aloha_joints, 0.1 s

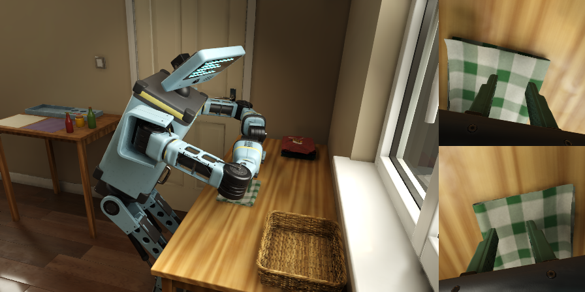R joints 101 21 -85 111 78 -94 6, 399 -38 833, -6 0 -100, -99 12 6, 41. L joints 108 33 -91 113 82 -88 -18, 426 113 833, -6 1 -100, 99 -15 -6, 40. Torso joints 387. Base. Camera 427 -1261 1508, -10 92 -37, 99 12 3
[1.880, 0.575, -1.596, 1.968, 1.439, -1.537, -0.320, 0.37, 1.768, 0.373, -1.489, 1.942, 1.361, -1.641, 0.103, 0.37, 0.387, 0.000, 0.000, 0.000]

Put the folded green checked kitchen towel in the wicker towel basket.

[1.880, 0.541, -1.611, 1.856, 1.451, -1.513, -0.396, 0.38, 1.759, 0.369, -1.487, 1.845, 1.368, -1.622, 0.012, 0.39, 0.387, 0.000, 0.000, 0.000]
